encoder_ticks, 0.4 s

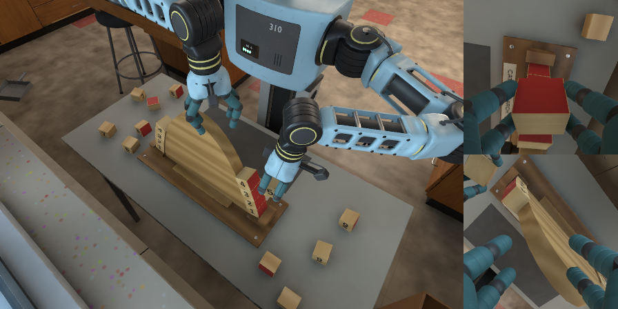R joints 114 8 -90 87 -65 89 -59, 404 67 1094, -1 10 -100, 75 -66 -7, 53, tips 18 -35 131, 19 34 131, -19 35 131, -19 -34 131. L joints 78 71 -74 129 -90 90 66, 387 229 958, 5 -9 -99, 99 16 4, 40, tips 18 28 131, 19 -28 131, -19 -28 131, -19 28 131. Torso joints 675. Base. Camera 715 360 1520, -48 -38 -79, -61 79 -1
3348,2145,1026,3034,1311,3066,1371,53,18,-35,131,19,34,131,-19,35,131,-19,-34,131,2934,2853,1206,3511,1022,3072,2803,40,18,28,131,19,-28,131,-19,-28,131,-19,28,131,675,0,0,2048

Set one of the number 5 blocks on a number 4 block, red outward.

3375,2446,976,3205,1353,3061,1616,56,18,-36,131,19,36,131,-19,36,131,-19,-36,131,3049,2547,1156,3408,1050,3232,2908,25,18,19,129,19,-15,127,-19,-15,128,-19,15,128,676,0,0,2048
